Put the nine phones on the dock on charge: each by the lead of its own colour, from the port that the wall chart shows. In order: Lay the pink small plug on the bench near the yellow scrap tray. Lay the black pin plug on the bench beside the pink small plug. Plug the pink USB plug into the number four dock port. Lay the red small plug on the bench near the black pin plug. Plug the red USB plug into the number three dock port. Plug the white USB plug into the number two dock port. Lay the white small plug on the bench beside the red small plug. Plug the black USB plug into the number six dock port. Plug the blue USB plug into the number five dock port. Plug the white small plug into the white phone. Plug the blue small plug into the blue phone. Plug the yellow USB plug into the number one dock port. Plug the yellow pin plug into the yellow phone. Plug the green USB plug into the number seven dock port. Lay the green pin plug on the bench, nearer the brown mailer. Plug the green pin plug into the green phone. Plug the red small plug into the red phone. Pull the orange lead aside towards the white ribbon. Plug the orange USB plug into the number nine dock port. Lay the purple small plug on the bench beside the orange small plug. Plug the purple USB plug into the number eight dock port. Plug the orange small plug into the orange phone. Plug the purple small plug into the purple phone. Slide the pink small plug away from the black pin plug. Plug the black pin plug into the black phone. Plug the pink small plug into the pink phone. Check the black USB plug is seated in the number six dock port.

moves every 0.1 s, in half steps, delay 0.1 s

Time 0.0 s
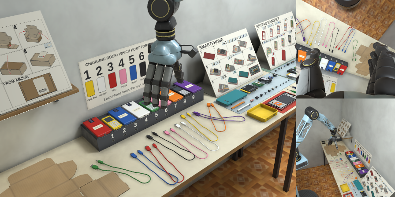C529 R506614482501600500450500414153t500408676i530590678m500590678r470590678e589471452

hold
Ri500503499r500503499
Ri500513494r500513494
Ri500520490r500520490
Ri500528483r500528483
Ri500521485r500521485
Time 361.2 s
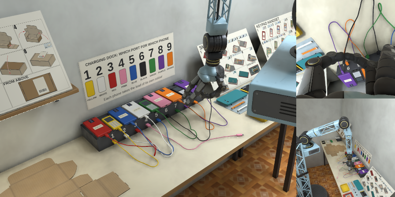C529 R554672568493600505405495469000t500486658i530615665m500506661r470611667e572492540

R465530544499448498500m500489493r500499501
R461546545500460500500t500507496e485560520
R465546540500478500500i500502498m500488493r500498502e480558517
R473532534t500508496m500487492r500497502
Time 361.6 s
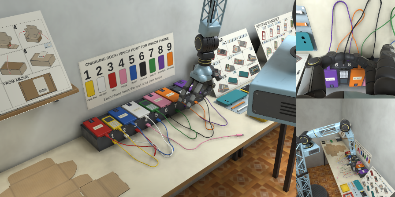C529 R546680578493600500422494438000t500486658i530612667m500505661r470611667e569503544

R485516520t500508495i500503497m500487491r500497502
R493506510t500509495i500504497m500486491r500496502
R498504504i500503498m500485490r500495503
Rt500507496i500501499m500489493r500493504
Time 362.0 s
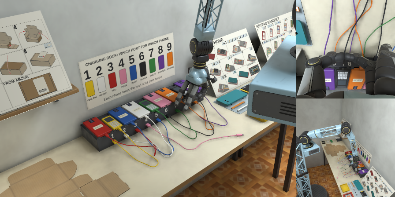C529 R543683582493600500423495437000t500486658i530610669m500505661r470608669e568506545

Rt500504498i500501499m500493496
R500500500i500503498m500494496r500501500
Ri500506496m500493496r500504498
R498500501500498500500t500505497m500492495r500503498
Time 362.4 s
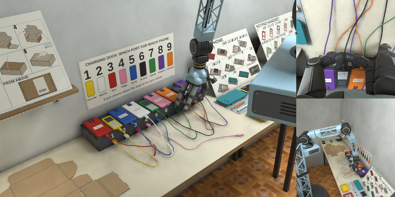C529 R543683582493600501422495437000t500486659i530608670m500506661r470603673e568507545

Ri500502498m500491495r500499500
Rt500506497m500490494r500498501
R500498500t500506496i500499501r500496502
R495496506t500507496i500501499m500489493r500495503
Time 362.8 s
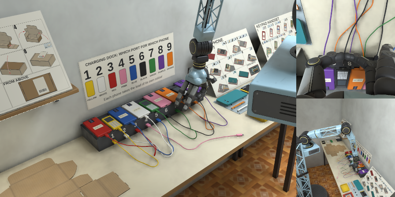C529 R543683582493600501423495436000t500486659i530609670m500505661r470604672e568507545

R489494513501502502500i500501499m500488493r500494503
R489498513r500495503
R494504509i500501499r500496502
R495506506r500497501
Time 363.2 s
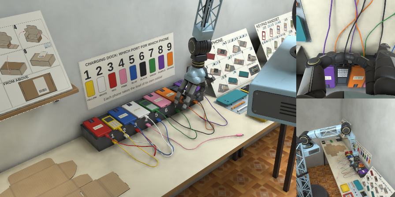C529 R541683585492600501422494437000t500486659i530605672m500505661r470598675e568507545

R493506507
R493502510
R491498511t500505497i500506496m500492495r500502499
R493496510t500504498i500510494m500493496r500507497
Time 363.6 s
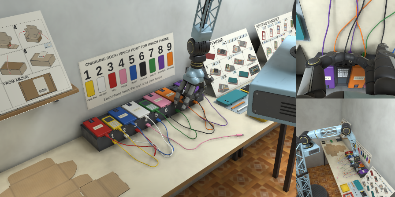C529 R540684586492600501422494437000t500486659i530603674m500505661r470595676e568509546

R493498507i500512492r500511495
Rt500505497i500510493m500492495r500511494
Ri500506496m500491494
Rt500506496m500490494r500505497
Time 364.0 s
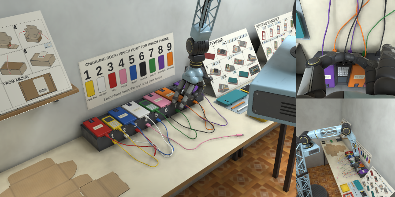C529 R539684587492600501423494437000t500486659i530613667m500505661r470604672e567509546

Rt500507496m500490493r500503498
Ri500501499m500489493
Rm500488492
R498498504501498502500t500508495i500499501m500487492
R498498504495494506500i500497502m500487491r500499501
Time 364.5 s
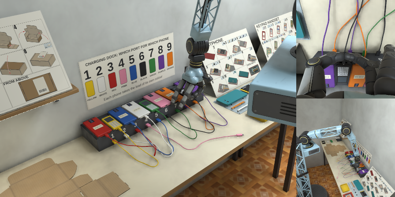C529 R539684587492600501423494437000t500486659i530616665m500505661r470609668e567509546

R500498503489490513500t500509495m500486491r500498501
R502498506487492516500t500509494i500499501m500485490r500497502
R500498507487498516500t500510494i500497502r500497502
R496498508489504515500m500484489r500497502
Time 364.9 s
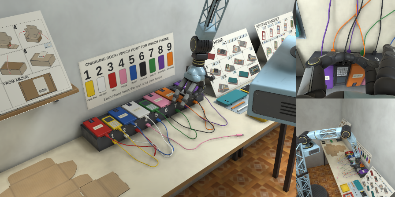C529 R539683587483598493427483434000t500486659i530614666m500505661r470607670e579512549

R491498511489508513500t500511493i500499501m500483488r500497502
R490498517i500498501r500497502
R488498518t500512493m500482488r500497502
R488498511501500502500i500499501m500481487r500497501
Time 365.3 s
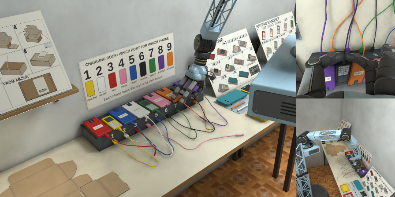C529 R538684589477597488426474438000t500486659i530609669m500505661r470604672e589517552

Rt500513492i500496502m500480486
Ri500496502r500497501
R491496511501500502500i500500499m500479485r500497501
R491496511t500514491i500506496m500478484r500497502
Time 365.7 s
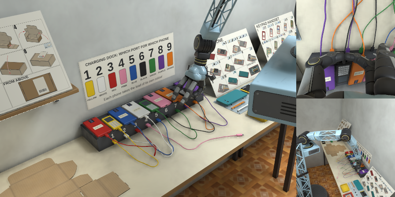C529 R538683589476596488425474439000t500487659i530602674m500505661r470600673e590517552

hold
Rt500515490i500505497m500477483r500497502
R495498506
R500498503
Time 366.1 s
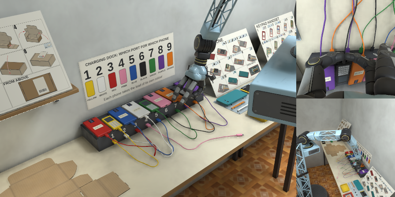C529 R538683589476596488425474439000t500487659i530606671m500505661r470597675e590517552

R498498501
R498498501
Rr500498501
hold
hold
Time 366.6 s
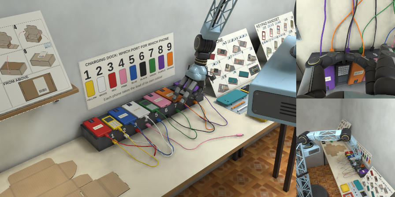C529 R538683588476596488426474438000t500487659i530608670m500505661r470596676e590517552

R496498505
R493498507
R493498510
R491498511
hold
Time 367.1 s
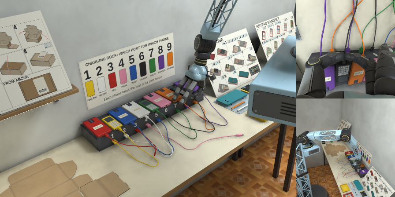C529 R538683589476596488425474439000t500487659i530608670m500505661r470595677e590517552

R491496511
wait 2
R495498506
R500498503
hold
R498498501
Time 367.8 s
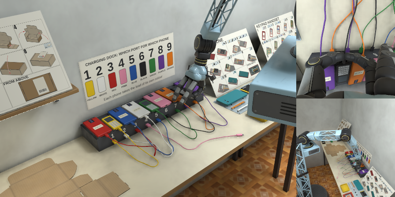C529 R538683589476596488425474439000t500487659i530608670m500505661r470595677e591517552

hold
hold
R495498506
R491498511
R489498513
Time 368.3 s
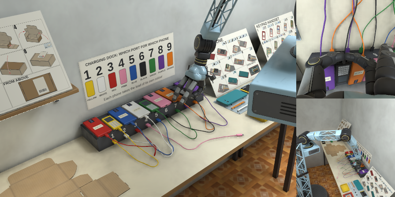C529 R538683589476596488426474439000t500487659i530608670m500505661r470595677e590517552

hold
hold
R498498501
R504498495
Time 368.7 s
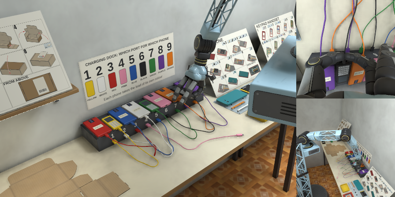C529 R538683588476596488425474439000t500487659i530608670m500505661r470595677e591517552

R505500494
R504500495t500512493i500499501m500481488r500499500
Rt500508495i500498501m500487492r500497501
Rt500506497i500500499m500491495r500500499
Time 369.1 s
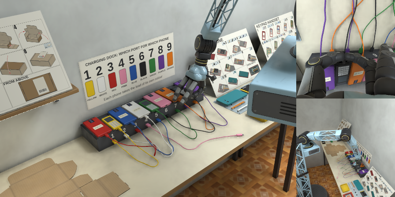C529 R539683588476596489426474438000t500487659i530607671m500505661r470594677e591516552

Rt500504497i500504497m500493495r500507497
Rt500505497i500502498m500492495r500511495
Ri500499500r500511495
R502500496i500499500m500492495r500509495
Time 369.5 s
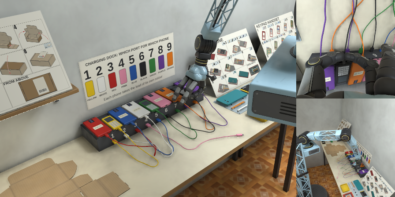C529 R539683588476596489426474438000t500487659i530608670m500505662r470603673e591516552

R504500495i500503498r500508495
Ri500505497r500507496
Ri500505497r500506496
Rm500491495r500503498
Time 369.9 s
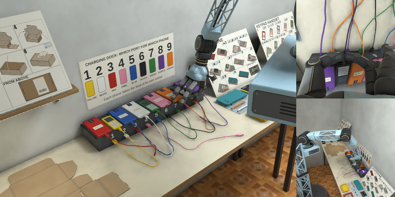C529 R539683588476596489426474438000t500487659i530611668m500505662r470611668e591516552

Rt500506496m500490494
hold
Rt500507496i500499500m500489493r500499500
Rr500499501
Rt500504497i500503498m500495495r500502498
Rt500497498i500509494m500506497r500509494
R504498495t500493499i500512491m500513498r500512491
R505496494t500492500i500509493m500513500r500510492
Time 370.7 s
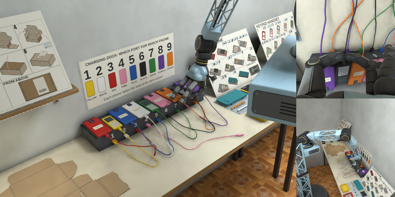C529 R539683587476596488426474438000t500486658i530618663m500508659r470618663e591516552

R507490493
R511484487500502500500i500502498r500502498
R517466476502512499500
R523452464502522499500
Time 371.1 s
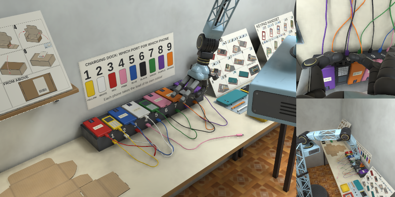C529 R541681585476596489425474440017t500479658i530624658m500519660r470624657e593513551

R532462452502540496500i500503497
R540486442502554496500i500505496
R544498437504560495500
R544498437503560493500i500503497
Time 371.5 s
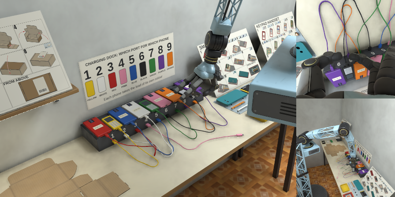C529 R549675574476597499408477467018t500479658i530624658m500519660r470625657e594500547

R542496435501560492500
R541496437500560493500
R544498437500560493500e494484492
R544498437500560493500i500499501
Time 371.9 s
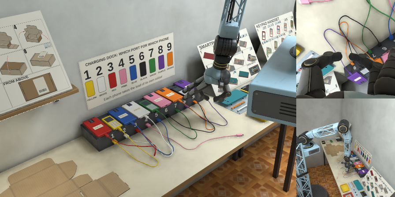C529 R559674559485598511403483518018t500478658i530625656m500519660r470625657e591493544

R542498438500560493500
R541498437499560491500
R542498438497560492500
R542498438495560493500e517502503
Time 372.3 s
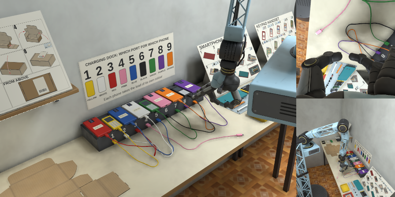C529 R568673547495599514418488556018t500478658i530624657m500519660r470625657e592492543

R542500438495560493500
R542504438495558493500
R542520441495554496500
R538540446495548496500
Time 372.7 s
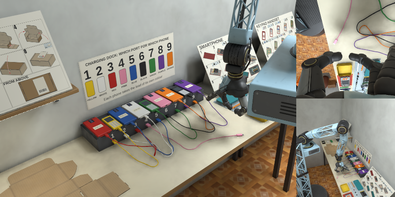C529 R578675532506599510455493589018t500478658i530624657m500519660r470625657e600496545

R528550463498528497500e537568525
R512548482499508498500e527562520
R503532490
R504516495500500500500
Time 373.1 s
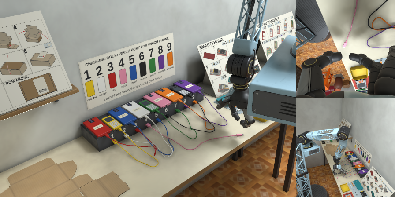C529 R582684526508599508467495594018t500478658i530624657m500519660r470625657e606508550

R502506499
hold
hold
hold
R493506500500512500500m500499500
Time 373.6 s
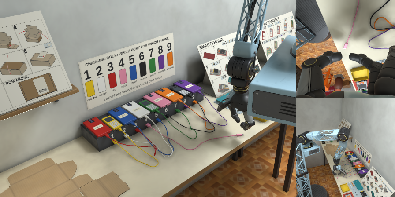C529 R582685526508599508467495594018t500478658i530624657m500519660r470625657e607509550

R484514502500524500500t500503499i500499501m500496498r500498502
R476522505500534500500t500502500i500500499m500498500r500500499
R473526504500538500500t500502499i500499500m500498499r500499500e501536509
R482530503500528500500t500504498i500496504m500494498r500496503
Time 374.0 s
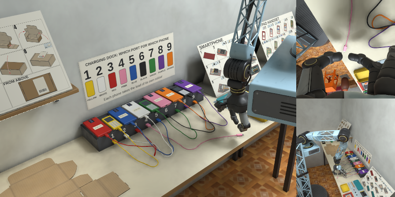C529 R578689527510599506486495599014t500480658i530623658m500517660r470623658e606515551

R494534502500512500500t500499500i500502499m500499500r500501499
R497538500t500502499i500499501m500497499r500499501
R499538498501500502500t500500501i500502498m500503502r500503498
R500532500t500500501
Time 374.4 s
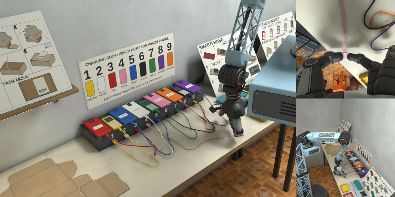C529 R577695527511599505495495600010t500481657i530623658m500514659r470622658e606521553

R501524502e508526504
R499516498500500500500e507520503
R499508498
R500504500
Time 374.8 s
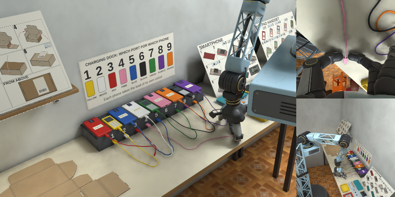C529 R577701527510599505496495600012t500482657i530625657m500516660r470625657e607527554

hold
hold
Rt500503501m500496500
Rt500504501m500495500
Rt500504501m500495500
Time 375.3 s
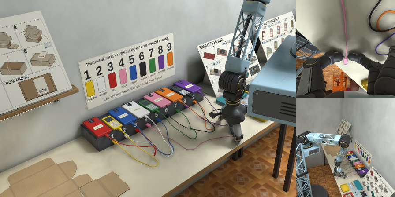C529 R577701527510599505496495600009t500483657i530625657m500515660r470625657e607528554

Rt500503501m500495500
Rt500503501m500495500
Rt500503501
Rt500503501m500497500
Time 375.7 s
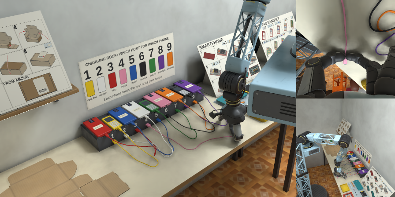C529 R577701527510599505496495600000t500487657i530625657m500509660r470625657e607528554

Rt500504501
Rt500501499m500496498
Rt500506496i500495505m500488493r500496503
Rt500510493i500493506m500481487r500493506
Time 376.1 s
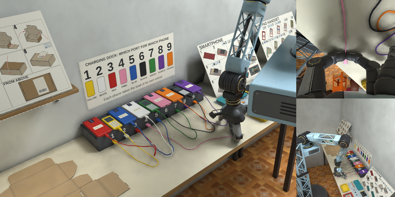C529 R577701527510599505496495600000t500488658i530625657m500508660r470625657e607528554

Rt500512492i500493506m500479486r500493506
R498498501i500492506r500492506
R500488503i500492506r500492506
R500474500t500511493i500492506m500481487r500492506
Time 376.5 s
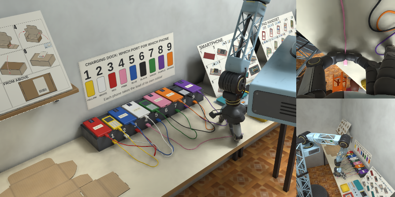C529 R577701527510599505496495600000t500489657i530616665m500507660r470615665e607528554

R500460500t500508496i500492505m500486492r500492505
R499462498t500506497i500492505m500490494r500492505
R500474500t500505497i500493504m500491495r500492505e501474494
R500486500t500506497i500493504m500490494r500492504e505490497
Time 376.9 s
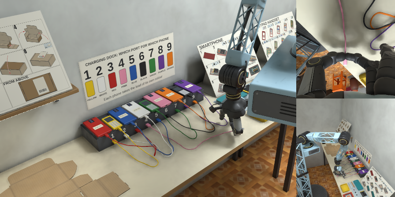C529 R577693527510599506495495600000t500488658i530606671m500507660r470606671e606520553

Re499494498
Ri500496502
Ri500497501m500489494r500496502
Ri500497501r500496502
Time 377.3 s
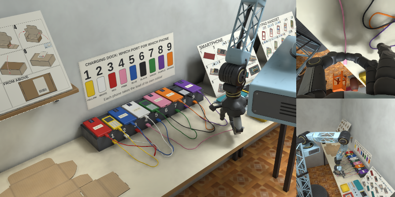C529 R576692527510599505496495600000t500488658i530599675m500507661r470598675e607518552

Ri500497501
Ri500497501
R496488501500492500500
R491468501500480500500
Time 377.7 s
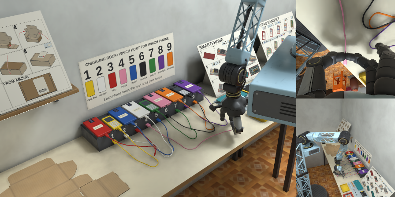C529 R577692527510599505495495600000t500488658i530596676m500507661r470595676e607518552

R485446506500464503500
R475432510498452504500t500508495m500487492e460416475
R469434515500444503500t500509494m500485490
R461450518498442501500t500511494m500483489
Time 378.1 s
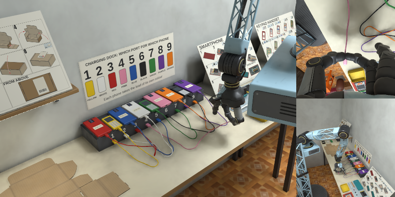C529 R572680529506600508466495594000t500488658i530595676m500507661r470595676e600505549

R453466524498442501500t500512492m500481487
R446480528498442501500t500513492m500480486
R446486528498442501500m500479485e423472474
R446486528498442501500t500513491m500478485e424474473
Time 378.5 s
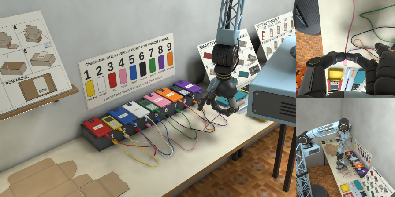C529 R560673535500600508424495565000t500489658i530595676m500507661r470595676e580491541

R445488529498442501500t500514491e423478471
R442490529497444500500t500511493i500501500m500481488r500501499e423484471
R441494527497444500500t500509494i500503499m500485490r500503498e426490472
R441498527498442501500t500507496i500506497m500488493r500506497e431496473
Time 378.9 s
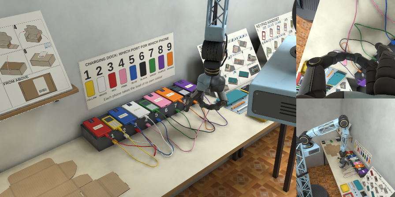C529 R550671540497600506405495532000t500489658i530596676m500507661r470595676e567488537

R441500527498442501500t500506496i500508496m500489493r500509496
R440500526499442498500t500507496i500509495r500509496
R438502527499442498500m500488492r500506496
R438504527497444500500t500508495m500487492r500503498
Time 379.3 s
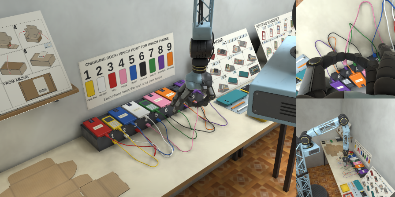C529 R536671546495600502401495488000t500488659i530604671m500507661r470605671e552488531

R444506532497444500500
R450510540497442500500t500509495m500486491
R450522543497448500500t500509494i500499500m500485490r500499501
R446542541497460500500t500510494i500499501m500484490r500498501e463558507
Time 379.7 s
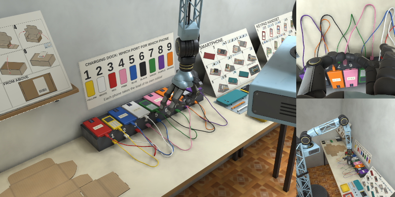C529 R523674555495600497418494443000t500489659i530606670m500507661r470607670e542494529

R449548536499474498500i500498501m500484489r500497502e463562507
R460538531t500508495m500487492r500498501e473548504
R476520525t500506496i500501500m500490494r500501499e485530503
R488510514501500502500t500504497i500505497m500494496r500504497e494514502
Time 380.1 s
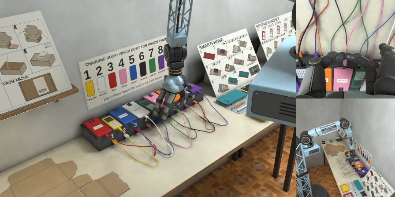C529 R515682562497600495425495434000t500489659i530604671m500507661r470605671e537504530

R493504507i500507496m500493496r500507496
Rt500505497i500504497r500504498
R500500500i500499500m500492495r500499500
Rt500506497i500495503m500491495r500495503
